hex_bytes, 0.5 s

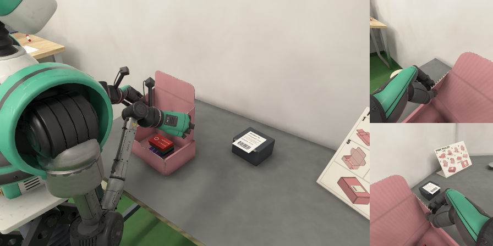R 0 549 804, 21 67 71, 96 -2 -27, 0, tips 17 39 124, 21 56 127, 4 51 124, -12 46 121, -28 49 109. L -159 551 954, 71 66 24, 33 0 -94, 0, tips 17 -39 124, 21 -56 127, 4 -52 125, -13 -47 121, -28 -49 109. Base. Camera 1510, 0 56 83, 100 0 0

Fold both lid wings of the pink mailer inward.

70376A7CA7159E1793FFF7E37E88108067F47FA8008008008008008008008008007028817D78EC9DF86EFE87F180B7FB7FF8107F8800800800800800800800800800800800800
